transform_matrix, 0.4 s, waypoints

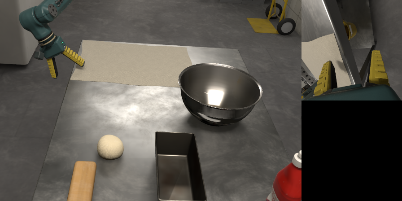R 40 -90 -11, 50 -2 -86, -86 4 -50, 92. Camera 248 -1251 700, 8 81 -58, 100 -4 8
matrix: -0.042 -0.864 0.502 0.040 -0.999 0.038 -0.019 -0.090 -0.003 -0.502 -0.865 -0.011; gripper: 0.092

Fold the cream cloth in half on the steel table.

matrix: -0.042 -0.864 0.501 0.046 -0.999 0.037 -0.019 -0.091 -0.002 -0.501 -0.865 -0.017
